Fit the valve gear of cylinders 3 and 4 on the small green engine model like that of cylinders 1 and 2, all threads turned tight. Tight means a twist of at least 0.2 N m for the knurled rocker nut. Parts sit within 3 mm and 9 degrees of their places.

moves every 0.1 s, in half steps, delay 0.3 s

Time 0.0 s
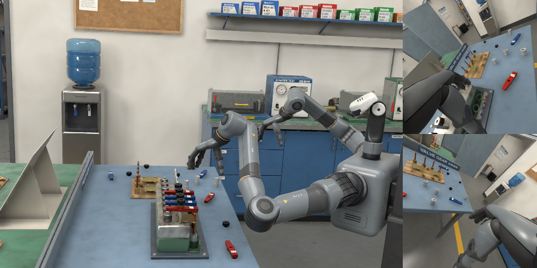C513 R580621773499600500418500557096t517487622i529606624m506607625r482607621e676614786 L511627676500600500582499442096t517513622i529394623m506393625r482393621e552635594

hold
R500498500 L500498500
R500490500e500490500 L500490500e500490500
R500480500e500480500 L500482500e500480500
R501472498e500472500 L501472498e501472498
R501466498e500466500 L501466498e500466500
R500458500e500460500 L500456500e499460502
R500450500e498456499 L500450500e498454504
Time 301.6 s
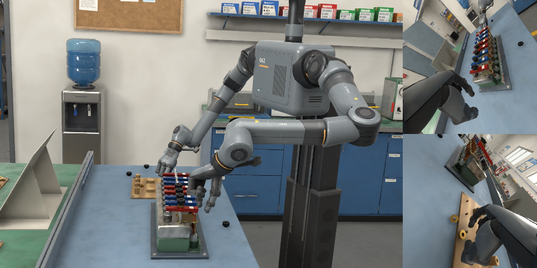C513 R466666752473596505469496405016t517524607i526569609m506544575r487540567e540558800 L506619566487599489566500425013t516474623i525433625m506457574r487460567e611557570

R500512500
R498506499
hold
Ri500501501
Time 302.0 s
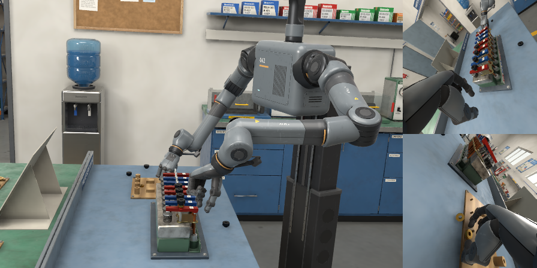C513 R467670752473596504469495405016t517524607i526569609m506544575r487540567e541562798 L506619566487599489566500425013t516474623i525433625m506457574r487460567e611557570

hold
Rt500502500i500498501
Rt500505500i500496501
hold
Ri500496500
Rt500502500i500496500
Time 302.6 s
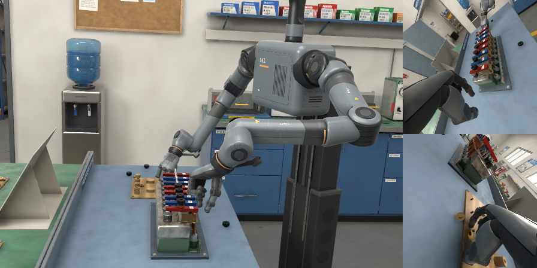C513 R466671752473596504470495405015t517524607i526568608m506544575r487540567e541563798 L506619566487599489566500425013t516474623i525433625m506457574r487460567e611557570

Rt500502500i500496500
Rt500499500i500501500
Rt500500499i500499500m500500499r500500499
Rt501501499i500498499m500500497r500500497
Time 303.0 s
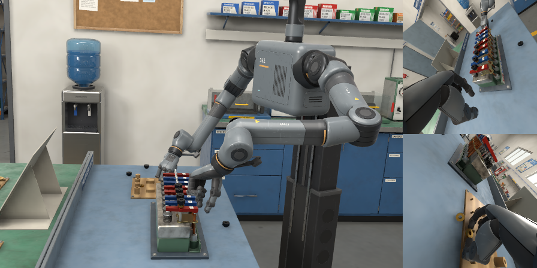C513 R466671752473596504470495405008t517529607i525563608m506544575r487540567e541563798 L506619566487599489566500425013t516474623i525433625m506457574r487460567e611557570

R502502501
Rt501503500i500497500m500500497r500500497
Rt500503500m500500497r500500497
Ri500497500m500500497r500500497
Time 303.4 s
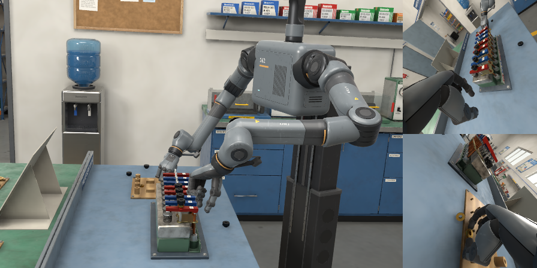C513 R466671752473596504469495405008t517528607i525562608m506544574r487540566e541563798 L506619566487599489566500425013t516474623i525433625m506457574r487460567e611557570

Ri500497499m500500497r500500497
R499500502i500496499m500500497
R499498502t501503499m500500497r500501498
R500496500i500497499
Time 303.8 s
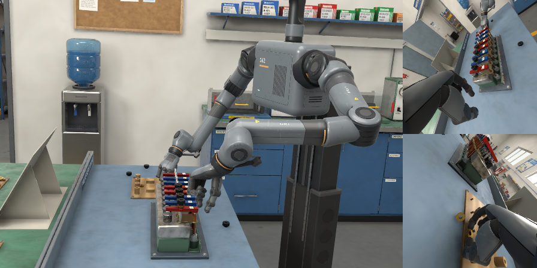C513 R466671752473596504469495405007t517529607i525561608m506544570r487540562e541563798 L506619566487599489566500425013t516474623i525433625m506457574r487460567e611557570

R500492500t501502499i500499499r500502499
R500488500m500500501r500501501
R500484500m500500502
R500482500i500498500
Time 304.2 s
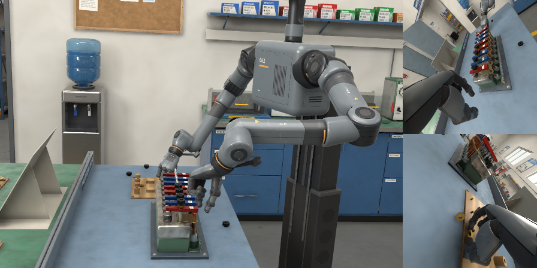C513 R466670752473596504469495405006t517529607i525561608m506544566r487541559e541563798 L506619566487599489566500425013t516474623i525433625m506457574r487460567e611557570

R500484500
R500490500
hold
hold
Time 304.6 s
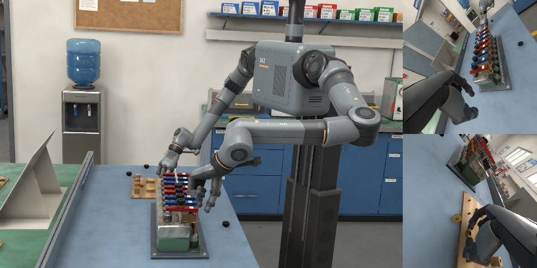C513 R466667752472596504469495405007t517529607i525561608m506544568r487542560e541560799 L506619566487599489566500425013t516474623i525433625m506457574r487460567e611557570

hold
R500492500
R501478498
R503460495500502500500
R503446486500504500500
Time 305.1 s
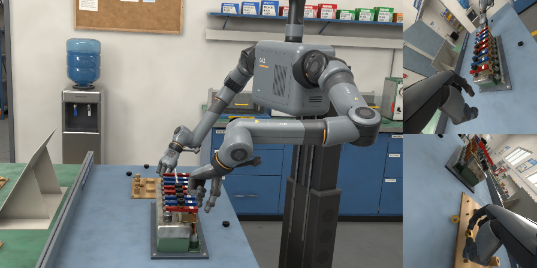C513 R466666752473596504469495405007t517529607i525561609m506544568r487542560e541559800 L506619566487599489566500425013t516474623i525433625m506457574r487460567e611557570

R506446465500510500500
R510454445500516500500
R513458435500518500500
R513458433500518500500
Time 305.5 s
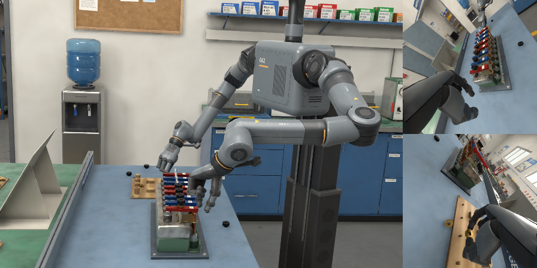C513 R467658751473596505468495405007t517529607i525561609m506544568r487542560e541552803 L506619566487599489566500425013t516474623i525433625m506457574r487460567e611557570

R513460433500518500500
R511460434499518502500i500496499r500499501
R511460434499518502500t500503499e471492495
R511460434500516500500t500503500r500500499e465498489
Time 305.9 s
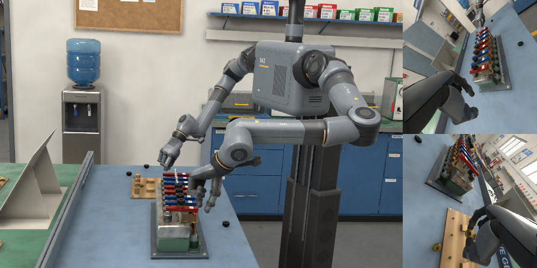C513 R469648738474596508456496410007t517529607i525561609m506544568r487542560e539546804 L506619566487599489566500425013t516474623i525433625m506457574r487460567e611557570

R511458434500516500500i500497498m500500499r500500499e472508488
R513458433498518499500e479522485
R513460433498518499500t501503499e482534482
R512460437500518500500i500498499m500500501r500500501e482544478
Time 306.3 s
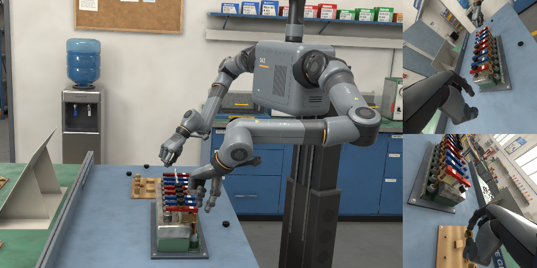C513 R471639724474596512445495417007t517529607i525560609m506544568r487541561e533545803 L506619566487599489566500425013t516474623i525433625m506457574r487460567e611557570

R511458434500518500500e483554471
R511460434500518500500e482560464
R511460434499518502500e481564457
R511460434499518502500
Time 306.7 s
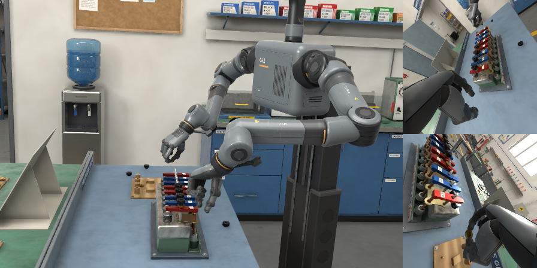C513 R474630709477596515434495425006t516529608i525560608m506544567r487541560e529552799 L506619566487599489566500425013t516474623i525433625m506457574r487460567e611557570

R511458434500518500500
R513458435500518500500
R513460435500518500500
R511460434500518500500
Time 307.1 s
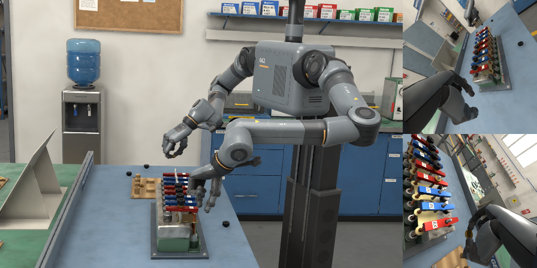C513 R476622695478596517424494435006t517529608i525560608m506544568r487541561e525566790 L506619566487599489566500425013t516474623i525433625m506457574r487460567e611557570

R511460434500518500500
R511462434500520500500e471538402
R512470432500522500500
R511486434500522500500
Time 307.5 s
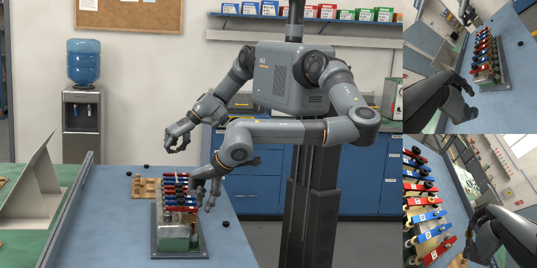C513 R479613680481596520416494446006t517529608i525560608m506544568r487541561e519580773 L506619566487599489566500425013t516474623i525433625m506457574r487460567e611557570

R509522451500514500500
R507556472t502504498
R502570492m500500499
R499570502i500497499r500500499e509502513
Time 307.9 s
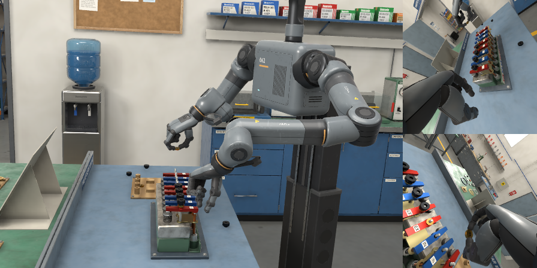C513 R481607666484596523408495460006t517529608i525560608m506544568r487541561e514587752 L506619566488599489566500425013t516474623i525433625m506457574r487460567e611557570

R500560504
R499546502
R501530498t501502499i500498499
R501516498m500500501r500500501
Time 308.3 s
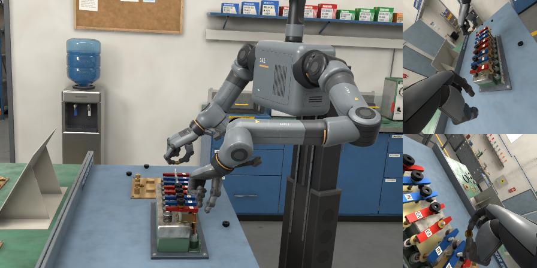C513 R482620662485596523408494462006t517530607i525561609m506544568r487541560e516589750 L506619566487599489566500425013t516474623i525433625m506457574r487460567e611557570

R500508500
hold
R501502503
hold
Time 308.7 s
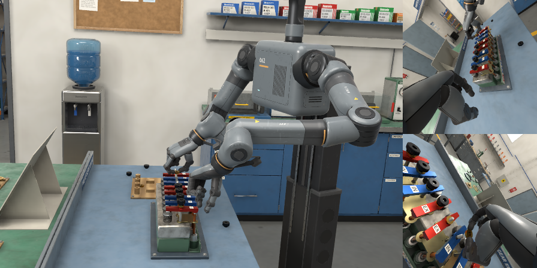C513 R482627662485596523408494462007t517529608i525561609m506544568r487541560e518590751 L506619566487599489566500425013t516474623i525433625m506457574r487460567e611557570

R500500500
hold
hold
hold
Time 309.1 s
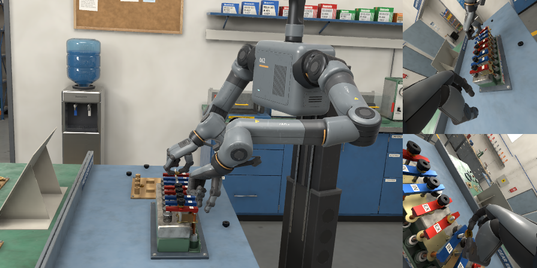C513 R482628662485596523408494462007t518529608i525561609m506544568r487541561e518590751 L506619566487599489566500425013t516474623i525433625m506457574r487460567e611557570

R500502500502500496500
R501506498503500495500
R501510498504500496500
R501514498
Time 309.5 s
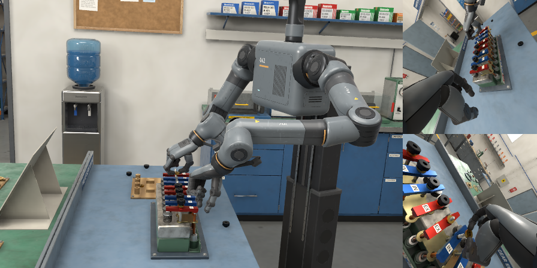C513 R482628662485596523408495462007t518529608i525561609m506544568r487541561e518590751 L506619566487599489566500425013t516474623i525433625m506457574r487460567e611557570

R501518498500500500500
R502522501
R501520503
R500516500
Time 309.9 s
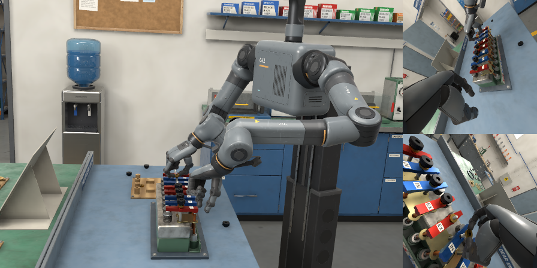C513 R482631662488596525408498462007t518529607i525561609m506544568r487541561e518590750 L506619566487599489566500425013t516474623i525433625m506457574r487460567e611557570

hold
R500502500
hold
hold
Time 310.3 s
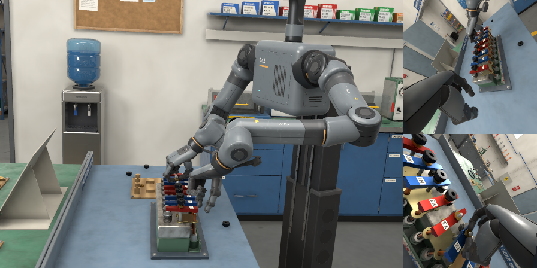C513 R482634662487596525408498462007t518529607i525561609m506544568r487541561e519590750 L506619566487599489566500425013t516474623i525433625m506457574r487460567e611557570

Rt500502499
Rt500501500i500499500
Rt500499500i500501500
Rt500498500i500502500
Rt500498500i500502500
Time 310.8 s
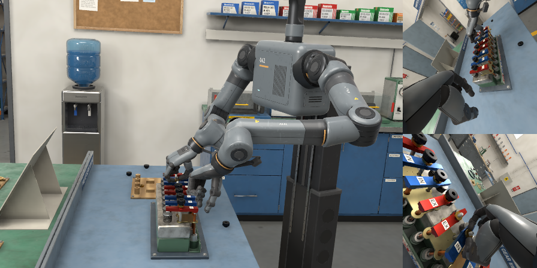C513 R482635662487596525408498462007t517529607i525561609m506544568r487541561e519590750 L506619566487599489566500425013t516474623i525433625m506457574r487460567e611557570

Rt500497500i500503500
R500500500t500495500i500506500m500500502r500500502
Rt500497500m500500504r500499504
Rm500500505r500499504
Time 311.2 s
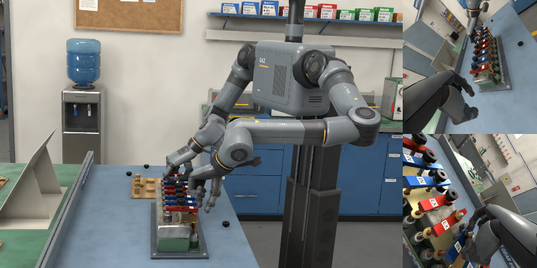C513 R482635662487596525408498462010t517527608i525563609m506544568r487541561e519590750 L506619566487599489566500425013t516474623i525433625m506457574r487460567e611557570

Rm500500504r500499504
R500498500
R500490500
R500478500m500500501
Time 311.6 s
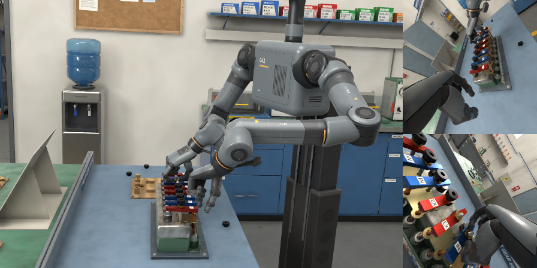C513 R482635662487596525408498462016t517523608i526568609m506544573r487540565e519590750 L506619566487599489566500425013t516474623i525433625m506457574r487460567e611557570

R500460500e489494499
R500442500e484492496
R499424502
R498416504
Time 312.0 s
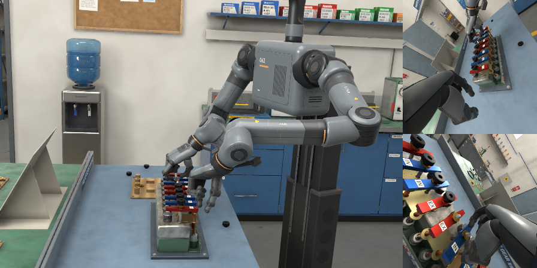C513 R482631662488596525408498462016t517523608i526568609m506544574r487540566e519590750 L506619566487599489566500425013t516474623i525433625m506457574r487460567e611557570

R499422511
R498440521500498500500
R495472542500486500500
R493504559500472500500e503470593
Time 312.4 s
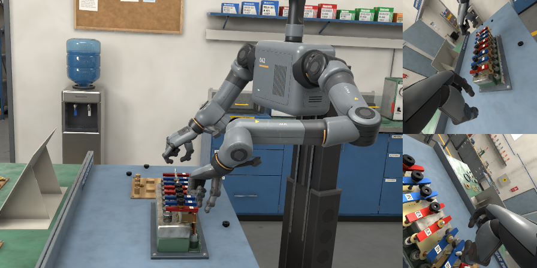C513 R482615662487596524408498462016t517523608i526568609m506544575r487540566e516589749 L506619566487599489566500425013t516474623i525433625m506457574r487460567e611557570

R494532575500466500500e513454621
R494550584500466500500e525440629
R495558587500466500500
R494558584500466500500
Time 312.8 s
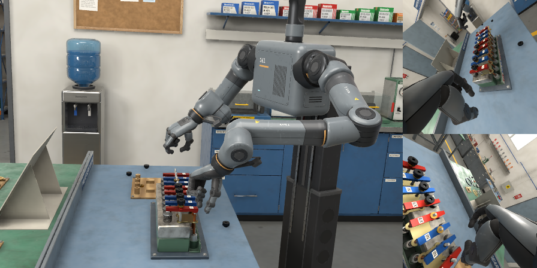C513 R481611672484596522414497449016t517523608i526568609m506544575r487540566e515585759 L506619566487599489566500425013t516474623i525433625m506457574r487460567e611557570

R494558584500466500500
R494558584498466499500
R493558586498466499500
R492558588497466501500
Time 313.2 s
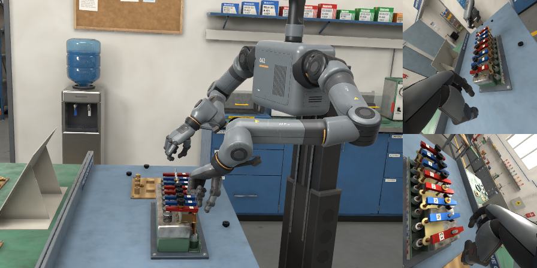C513 R479623691479596518430498429016t517523608i526568609m506544575r487540566e522570786 L506619566487599489566500425013t516474623i525433625m506457574r487460567e611557570

R493558586497466501500
R493560586498466499500
R492558583500466500500
R494558584500466500500
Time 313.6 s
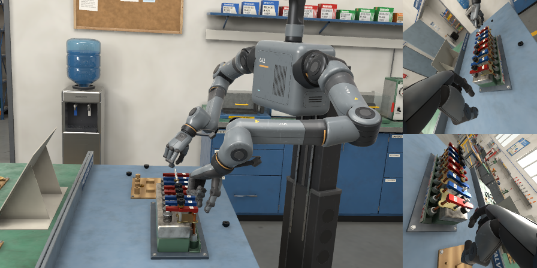C513 R478636710475596511450497413016t517523608i526568609m506544575r487540566e528551799 L506619566487599489566500425013t516474623i525433625m506457574r487460567e611557570

R494556584498468499500
R494554580498470499500
R495552564500474500500
R496550547500480500500
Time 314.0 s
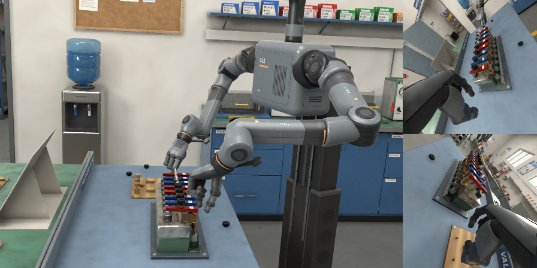C513 R476649728472596504474497404016t517523608i526568609m506544575r487540566e533546803 L506619566487599489566500425013t516474623i525433625m506457574r487460567e611557570

R496546525
R498540508500496500500
R501528498
R501516498
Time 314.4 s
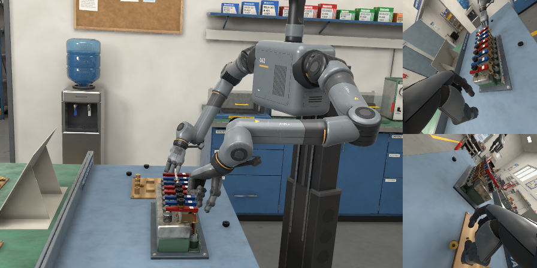C513 R475661741472596499491496400016t517523608i526568609m506544575r487540566e536551802 L506619566487599489566500425013t516474623i525433625m506457574r487460567e611557570

R502508501
R500502500
hold
hold
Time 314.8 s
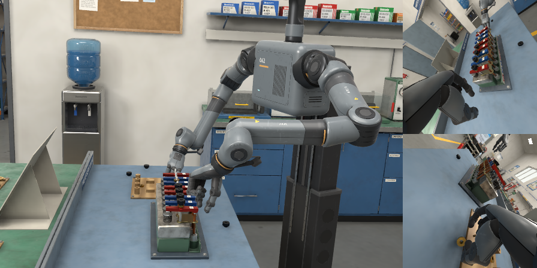C513 R475666741472596498492496400016t517523608i526568609m506544575r487540566e536556800 L506619566487599489566500425013t516474623i525433625m506457574r487460567e611557570

R500500500
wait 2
R501506498
R502514496499502497500
R502514496
R501510498500500500500
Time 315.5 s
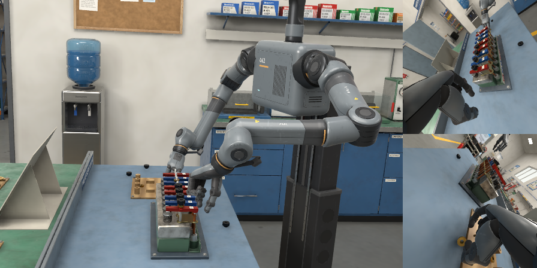C513 R475666741472596498492496400016t517523608i526568609m506544575r487540566e536556800 L506619566487599489566500425013t516474623i525433625m506457574r487460567e611557570

R500506496
R499502493
R499500493
R497498492
